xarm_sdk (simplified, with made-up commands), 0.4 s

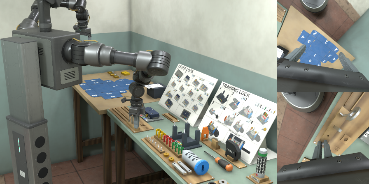R 302 -405 832, 0 0 -100, 94 34 0, 8. L 561 293 1159, 0 0 -100, 0 100 0, 110. Base. Camera -1047 -1542 1609, 73 61 -31, 64 -77 0
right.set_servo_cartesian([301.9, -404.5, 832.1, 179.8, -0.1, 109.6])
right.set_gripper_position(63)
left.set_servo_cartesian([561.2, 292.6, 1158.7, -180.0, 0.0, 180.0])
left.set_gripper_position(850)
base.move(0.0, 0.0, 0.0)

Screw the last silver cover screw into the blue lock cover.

right.set_servo_cartesian([305.6, -404.4, 854.7, 179.8, -0.1, 109.6])
right.set_gripper_position(0)
left.set_servo_cartesian([561.4, 292.7, 1158.6, -180.0, 0.0, 180.0])
